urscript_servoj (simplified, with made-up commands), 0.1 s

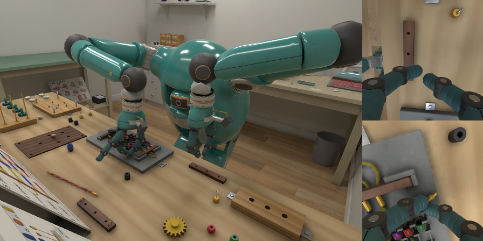R joints 127 38 -87 104 93 -81 107, 451 28 32, 11 -3 -99, 97 -23 11, 40, tips 0 -2 141, 12 103 128, -12 7 143. L joints 150 90 -115 131 -69 77 62, 381 243 93, -7 0 -100, 100 0 -7, 48, tips 0 9 145, 12 -9 146, -12 -103 128. Torso joints 357. Base. Camera 851 517 434, -73 -54 -42, -60 80 4
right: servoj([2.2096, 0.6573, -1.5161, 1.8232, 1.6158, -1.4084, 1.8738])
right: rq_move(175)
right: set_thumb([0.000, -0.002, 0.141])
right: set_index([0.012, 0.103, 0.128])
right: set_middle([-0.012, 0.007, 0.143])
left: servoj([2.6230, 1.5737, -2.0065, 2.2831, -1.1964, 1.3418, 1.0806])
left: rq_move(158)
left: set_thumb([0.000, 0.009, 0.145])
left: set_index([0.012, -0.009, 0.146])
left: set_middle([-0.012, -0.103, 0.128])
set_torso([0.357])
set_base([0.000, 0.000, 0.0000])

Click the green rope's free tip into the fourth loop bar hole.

right: servoj([2.1942, 0.6773, -1.4985, 1.8632, 1.5968, -1.3961, 1.6525])
right: rq_move(205)
right: set_thumb([0.000, 0.015, 0.129])
right: set_middle([-0.012, -0.009, 0.134])
left: rq_move(157)
left: set_index([0.012, -0.008, 0.146])
